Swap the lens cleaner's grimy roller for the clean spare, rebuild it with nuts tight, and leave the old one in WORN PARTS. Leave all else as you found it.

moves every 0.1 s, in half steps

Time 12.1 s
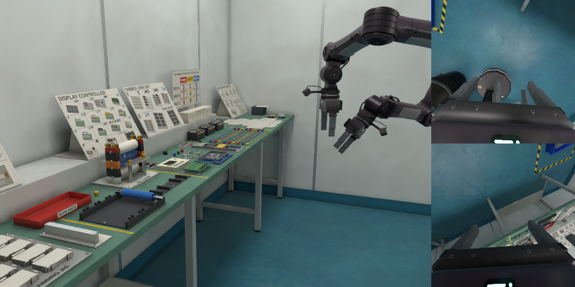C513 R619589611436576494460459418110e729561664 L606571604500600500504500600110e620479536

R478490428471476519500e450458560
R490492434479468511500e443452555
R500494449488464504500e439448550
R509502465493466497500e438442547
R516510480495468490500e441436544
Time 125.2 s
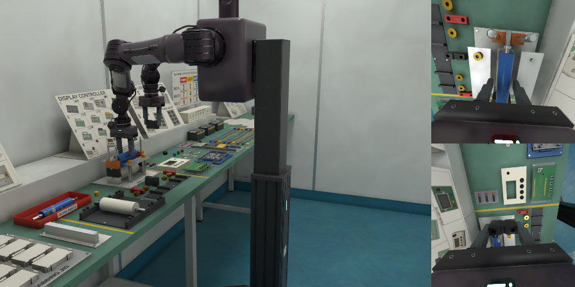C513 R428576682500600500593500463057e490480713 L403603647502600505407500538043e421498580

L500446496495500502500
L502430494495500502500
L502424494495500502500
L503428493493500502503e505456508
L512442490e504460501
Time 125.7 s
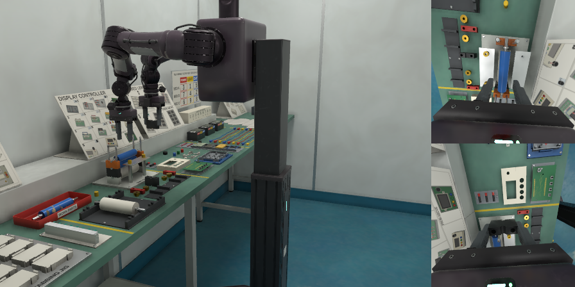C513 R428576682500600500593500463057e490480713 L403586647500600501407500538043e421487580

L523458485498500499510e497472486
L540478474500500500500
L556494463500500500516
L573506455
L578516450500500500506
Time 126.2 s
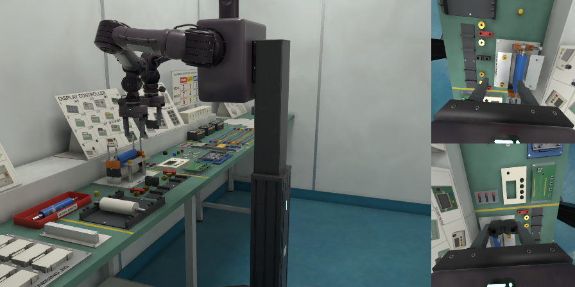C513 R428576682500600500593500463057e490480713 L418582638500600500407500538069e418483571

L573536453
L563556457
L548574464e497542497
L534584472e500542504
L526588476
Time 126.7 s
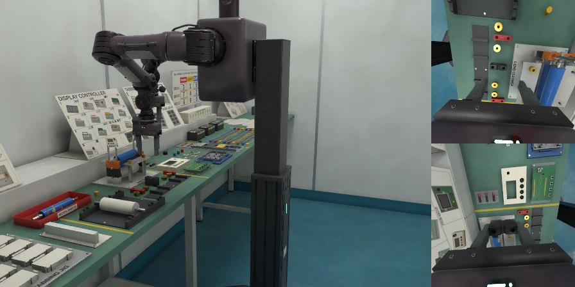C513 R428576682500600500593500463057e490480713 L431598630500600500407500538069e416492567

L521584478
L515566482
L511544487
L507520494
hold
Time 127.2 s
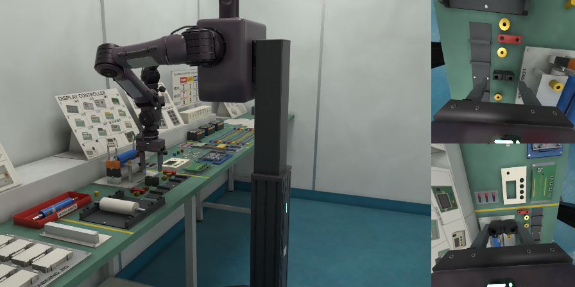C513 R428576682500600500593500463057e490480713 L434614626500600500407500538069e417502568

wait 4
L499500497
hold
hold
hold
L503510499
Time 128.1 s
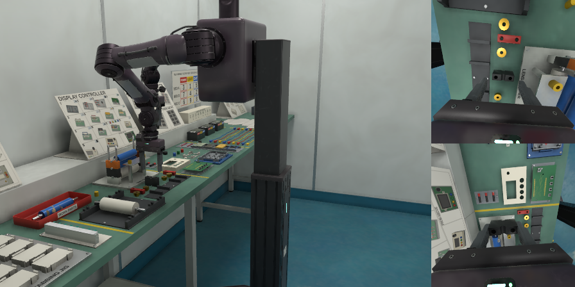C513 R428576682500600500593500463057e490480713 L434614626500600500407500538069e417502568

L503526499
L501540498
L501548498
L501542498
L501528498e508514514
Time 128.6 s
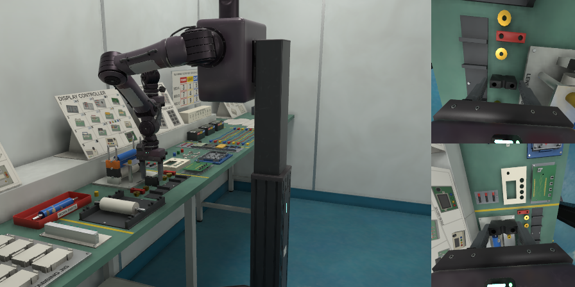C513 R428576682500600500593500463057e490480713 L434623626500600500407500538069e419509570

L501512498
hold
hold
L501498498500500500478
hold
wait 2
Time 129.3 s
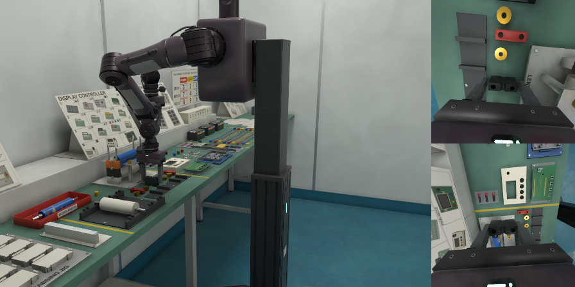C513 R428576682500600500593500463057e490480713 L434626626500600500407500538064e419509571

hold
hold
hold
hold
L501476496
L501450496
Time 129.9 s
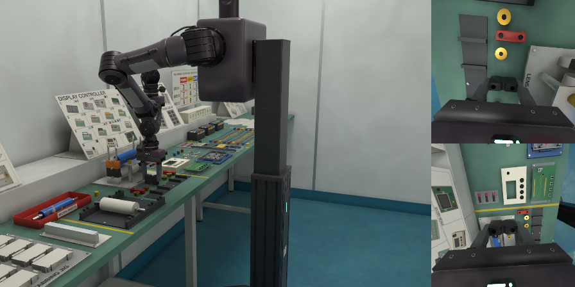C513 R428576682500600500593500463057e490480713 L434622626500600500407500538057e419508570

L497424497
L491404495
L478398490e486434474
L470398489e488430470
L464400487e493434467
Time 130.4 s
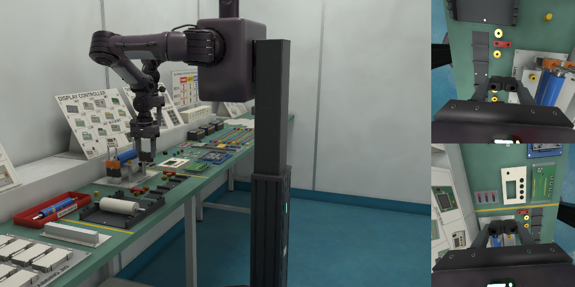C513 R428576682500600500593500463057e490480713 L428596625500600500407500538057e415492563

R500498496 L460402487
R488500487 L448412491
R472500472 L434426494
R452500456 L414450502
R441500446 L403474508
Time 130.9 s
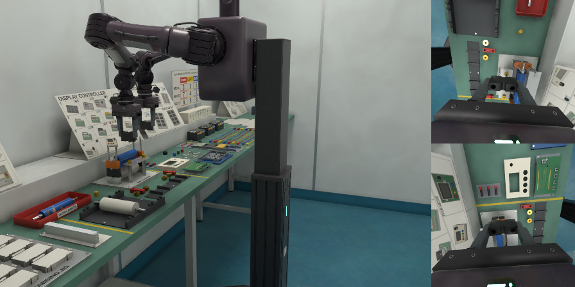C513 R420576675500600500593499463057e483480709 L410577624500600500407500538057e415480556

R444502449 L408490511
R459506461 L426500511
R477514476 L452514508
R493522489 L479524505e503512520
R501516496 L494518500
